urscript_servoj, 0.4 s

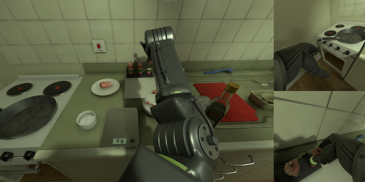R joints 128 46 139 50 -11 26 -114, 436 -800 137, 39 -9 -92, -24 -97 0, 17, tips 13 18 104, 12 57 105, 6 38 53, -9 35 47, -18 35 43. L joints 113 89 -96 125 87 -60 59, 459 294 211, 9 -46 -88, -98 -18 0, 72, tips 13 3 104, 18 -82 105, 4 -82 105, -11 -82 102, -23 -83 89. Torso joints 748. Base. Head -58 40. Camera 98 -73 498, 41 -65 -64, -85 -53 0
servoj([2.2411, 0.8006, 2.4343, 0.8727, -0.1862, 0.4504, -1.9928]) # right
rq_move(201) # right
set_thumb([0.013, 0.018, 0.104]) # right
set_index([0.012, 0.057, 0.105]) # right
set_middle([0.006, 0.038, 0.053]) # right
set_ring([-0.009, 0.035, 0.047]) # right
set_little([-0.018, 0.035, 0.043]) # right
servoj([1.9742, 1.5573, -1.6811, 2.1848, 1.5227, -1.0422, 1.0316]) # left
rq_move(26) # left
set_thumb([0.013, 0.003, 0.104]) # left
set_index([0.018, -0.082, 0.105]) # left
set_middle([0.004, -0.082, 0.105]) # left
set_ring([-0.011, -0.082, 0.102]) # left
set_little([-0.023, -0.083, 0.089]) # left
set_torso([0.748])
set_base([0.000, 0.000, 0.0000])
set_head([-1.0107, 0.6964])

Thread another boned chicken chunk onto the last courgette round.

servoj([2.1089, 0.8318, 2.4987, 0.8752, -0.1674, 0.3573, -1.9618]) # right
rq_move(248) # right
set_thumb([0.014, 0.030, 0.102]) # right
set_index([0.014, 0.046, 0.103]) # right
set_ring([-0.009, 0.036, 0.047]) # right
set_little([-0.018, 0.034, 0.044]) # right
servoj([1.9743, 1.5584, -1.6810, 2.1854, 1.5230, -1.0421, 1.0311]) # left
set_middle([0.004, -0.083, 0.105]) # left
set_base([0.000, 0.000, 0.0002])
set_head([-1.0092, 0.6971])
